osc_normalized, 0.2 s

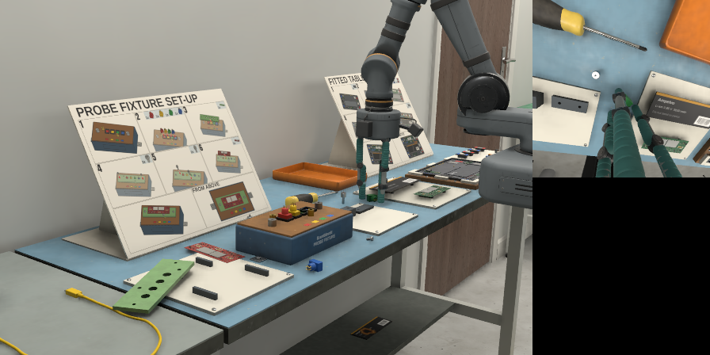R 431 80 21, 0 0 -100, 85 -52 0, 42. Base. Camera -339 1499 429, 59 -77 -23, -79 -61 1

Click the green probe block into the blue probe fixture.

[-0.005, -0.004, 0.000, 0.000, 0.000, 0.000, 0.65, 0.000, 0.000, 0.000]
